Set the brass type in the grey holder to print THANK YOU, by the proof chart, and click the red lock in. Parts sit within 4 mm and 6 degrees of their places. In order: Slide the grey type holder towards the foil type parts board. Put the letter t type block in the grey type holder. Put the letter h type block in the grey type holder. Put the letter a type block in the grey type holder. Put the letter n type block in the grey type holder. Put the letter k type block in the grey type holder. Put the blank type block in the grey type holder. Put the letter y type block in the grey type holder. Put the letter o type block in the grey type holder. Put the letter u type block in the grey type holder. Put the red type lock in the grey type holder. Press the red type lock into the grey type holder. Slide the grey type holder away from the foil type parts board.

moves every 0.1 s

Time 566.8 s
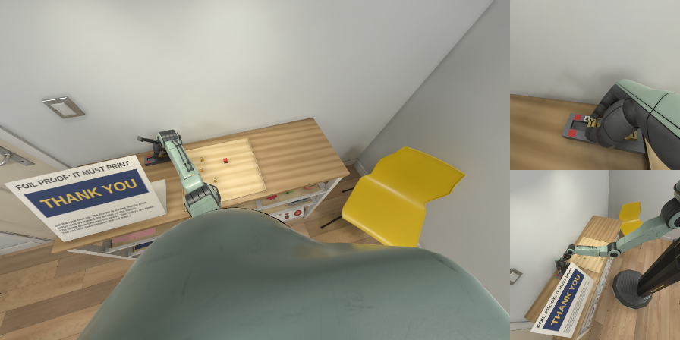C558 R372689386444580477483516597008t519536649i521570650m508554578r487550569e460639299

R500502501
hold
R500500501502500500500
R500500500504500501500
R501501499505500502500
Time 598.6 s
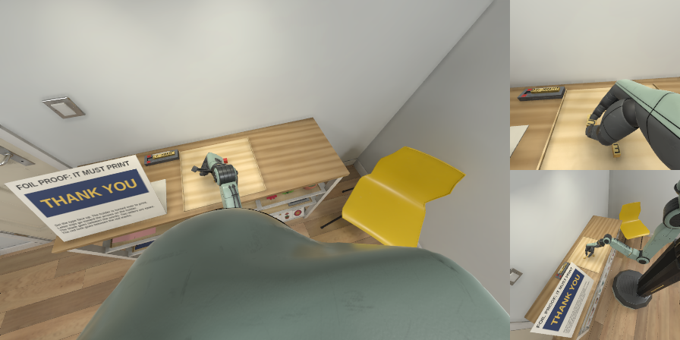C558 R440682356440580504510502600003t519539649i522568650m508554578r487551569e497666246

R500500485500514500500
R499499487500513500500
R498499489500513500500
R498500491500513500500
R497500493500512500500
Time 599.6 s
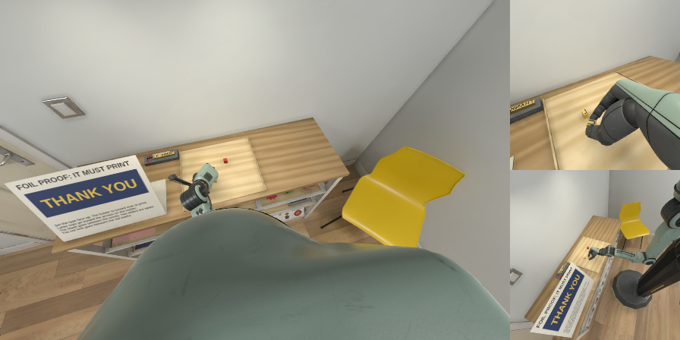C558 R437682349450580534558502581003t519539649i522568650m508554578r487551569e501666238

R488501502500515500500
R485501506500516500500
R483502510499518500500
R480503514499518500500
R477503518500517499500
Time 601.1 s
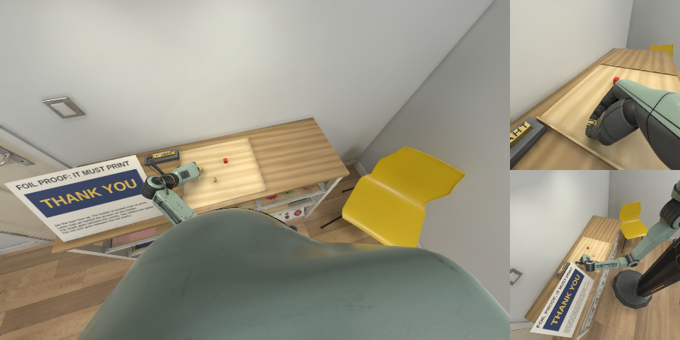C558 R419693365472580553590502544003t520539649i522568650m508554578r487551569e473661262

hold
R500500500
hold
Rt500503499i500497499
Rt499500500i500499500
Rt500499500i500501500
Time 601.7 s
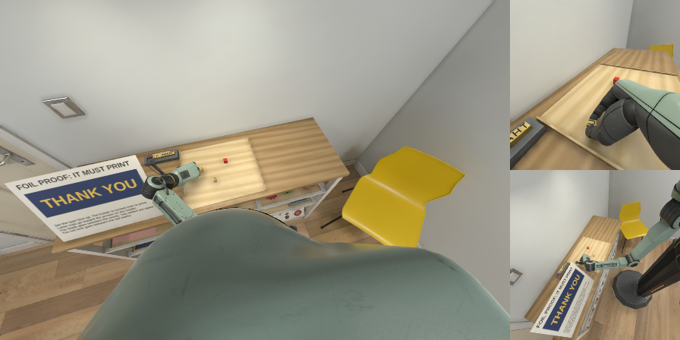C558 R419693365472580553590502544004t519538649i522568651m508554578r487551569e473661262

hold
Rt500499500i500501500
Rt500499500i500501500
Rt500495500i499505500m500500501r500500501
Rt500493500i498511500m500500502r500499505
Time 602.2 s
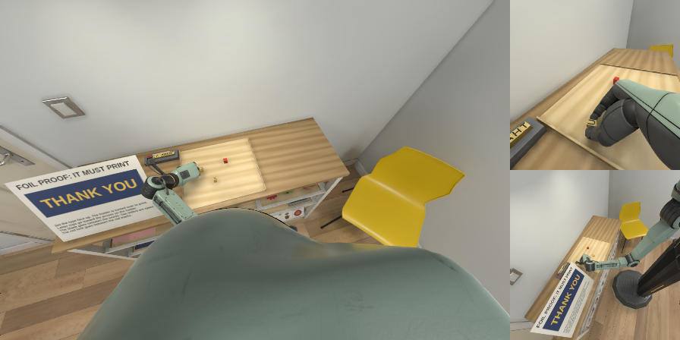C558 R419693365472580553590502544007t519536649i521571651m508554579r487551569e473661262

Rt500491500i498512500m500497505r500499506
Rt500490500i498512500m500498506r500499506
Ri499509499m500500504r500499505
Ri500505499m500500503r500499504
Rt501500500m500500503
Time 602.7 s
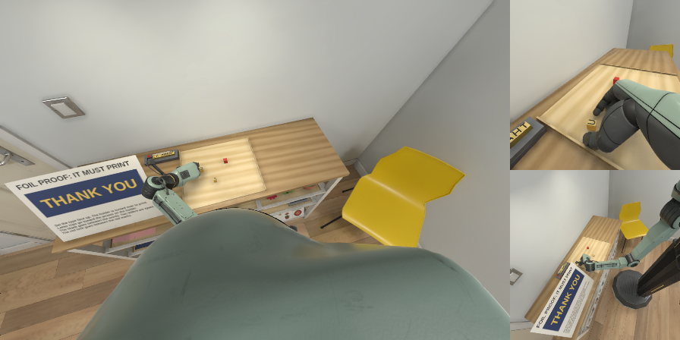C558 R419693365472580553590502544027t519524649i519587650m508552585r487549578e473661262

Rt500501500
Rm499501503
R500499500
R500498500m500501502
R500498500
R500496500
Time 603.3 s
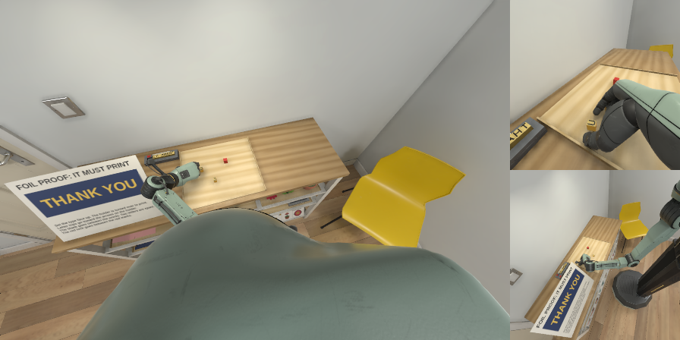C558 R419692365472580553590502544027t519524649i520588650m508552590r487548579e473661263

R500492500
R500488500500499500500
R500485500500498500500
R501486500500494500500
R502490501500488500500
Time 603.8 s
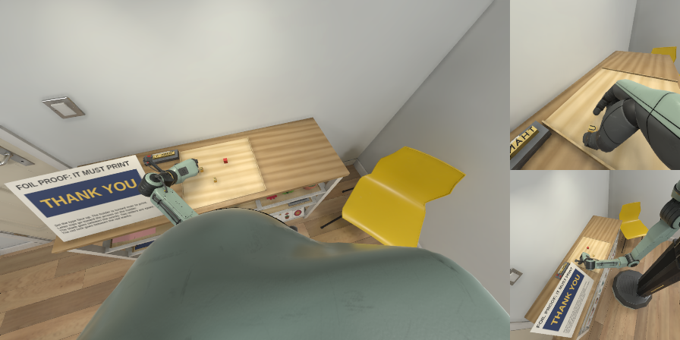C558 R419686365470580552588502548027t519524649i520588650m508553590r487548579e474661262

R503494502500483500500
R503495501500482500500
R502495501500482500500
R502496502500482501500
R502497502500482501500
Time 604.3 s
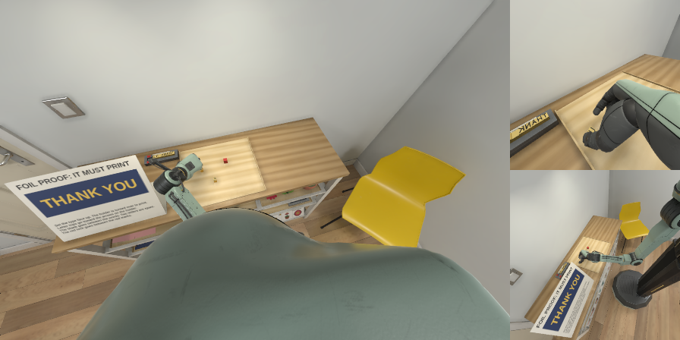C558 R419683365454581538566502575027t519524649i520588650m508553590r487548579e483664258

R502497501501483500500
R502497501501484500500
R501497501500484501500
R501497501500484501500
R501498502500485500500
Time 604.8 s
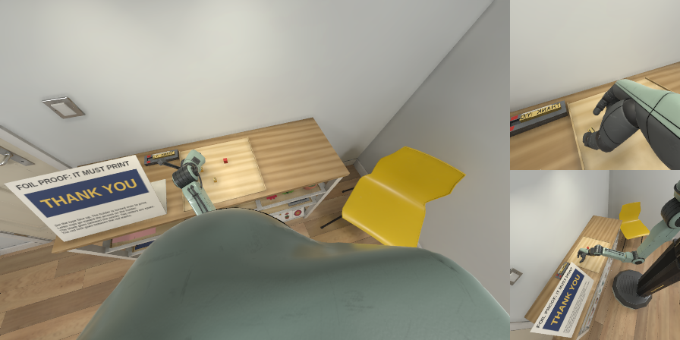C558 R419682365444580522539502592027t519524649i520588650m508553590r487548579e488665256

R501498502500485500500
R501497502500485500500
R501498501500486500500
R501498501500485500500
R501499501500485500500
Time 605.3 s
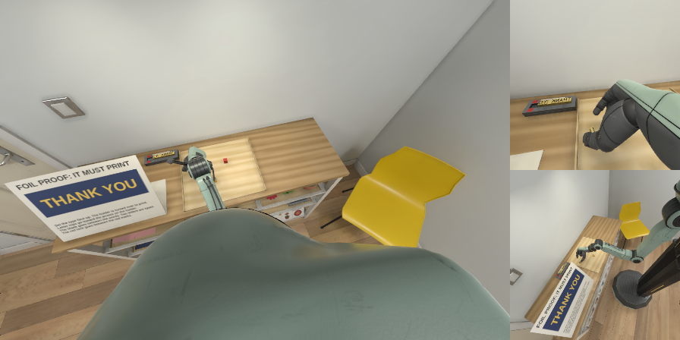C558 R419680365441580505511502599027t519524649i520588650m508553590r487548579e490664259

R501499502500485501500
R500500502500484501500
R500500501500483500500
R500501501500483500500
R501502501500482500500
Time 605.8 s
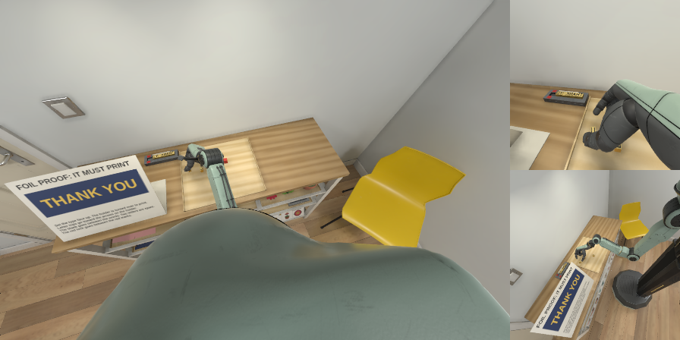C558 R420680365441580486480502598027t519524649i520588650m508553590r487548579e490663266

R500504501500483500500
R500506500500485500500
R500510500500489500500
R500514500500493500500
R500513500
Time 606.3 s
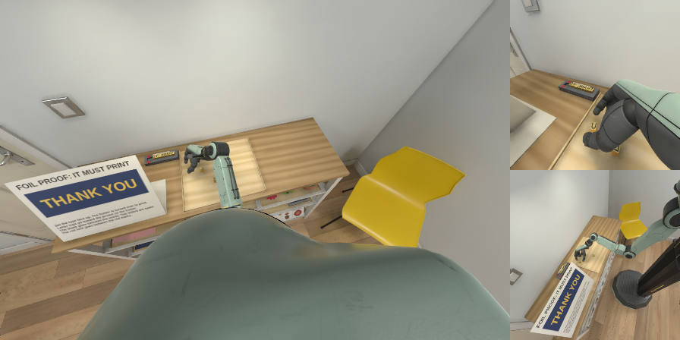C558 R420685365447580472456502590027t519524649i520588650m508553590r487548579e489660274

hold
hold
hold
hold
R498505503t500505499i499498500
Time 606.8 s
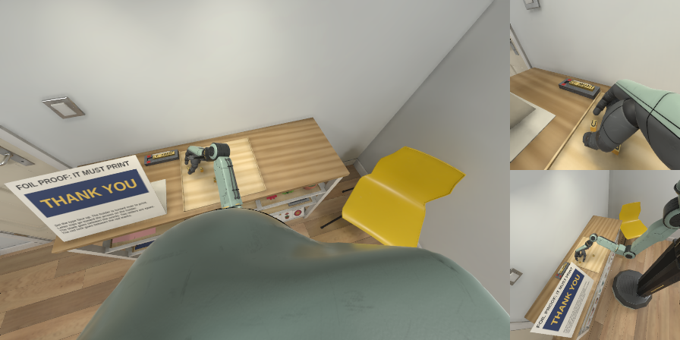C558 R420687365447580472456502590027t519525649i520588650m508553590r487548579e489660274

R497510506t500506499i500496500
R497511505t500505500
R498510503500501500500t500503500i500496500
R499508501t500503500i500496500
R500505500t500503500i500496500
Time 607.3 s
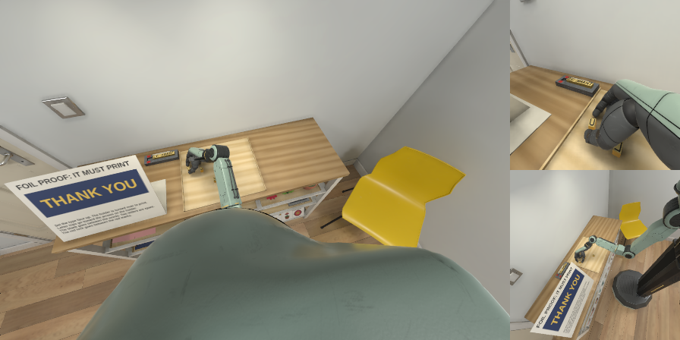C558 R418692367447580472456502590017t519532648i520582650m508553590r487548579e489660275

Rt500503500i500496500
R500501500t500503500i500496500
Rt500503500i501496500
R500500500t500503500i501496500
Rt500503500i501496500
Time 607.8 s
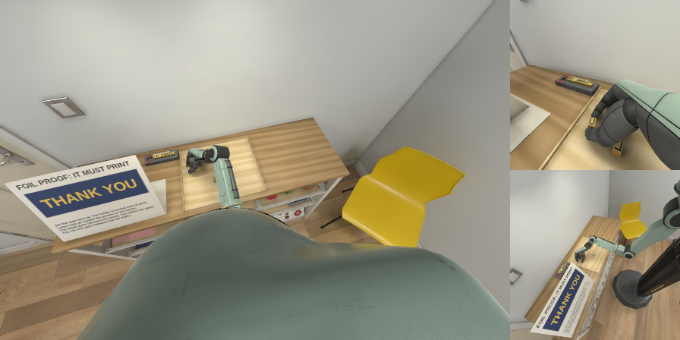C558 R418693367447580473457502590009t520536648i521576650m508553590r487548579e489660275

R500497500t500503500i500496500
R500493500t500504500i500496500
R500489500t500499500i499500500
R500485500t500503499i500496499m500500498r500500499
R492481503499501500500t501506498i501494498m500499496r500500496
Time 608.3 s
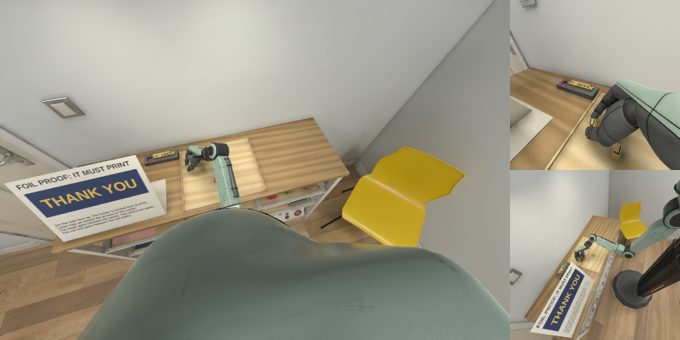C558 R418687367446580473457502590007t519538648i521574650m508553589r487548579e489660275

R478479507498503499500
R465482511497505498500t501506499m500500496r500500496
R458489513497507498500t500506499i501495499m500500496r500500497
R455494513497507498500m500500496r500500497
R455496513497507499500m500500496r500501497
